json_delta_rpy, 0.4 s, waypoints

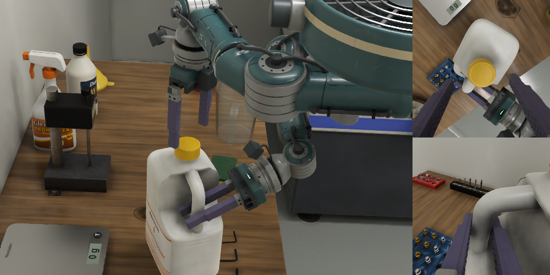R 362 70 1113, 87 32 -37, 34 -94 0, 24. L 370 0 1254, 1 0 -100, -57 -82 0, 80. Camera 384 971 1905, -4 -82 -57, -100 1 6

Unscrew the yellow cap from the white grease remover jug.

{"right": {"position": {"x": 0.0, "y": 0.3, "z": 1.1}, "rotation": {"roll": -1.1, "pitch": -0.5, "yaw": 0.0}, "grip": 0.00}, "left": {"position": {"x": 1.2, "y": -1.9, "z": -19.4}, "rotation": {"roll": 1.7, "pitch": 0.4, "yaw": 0.0}, "grip": 0.85}}
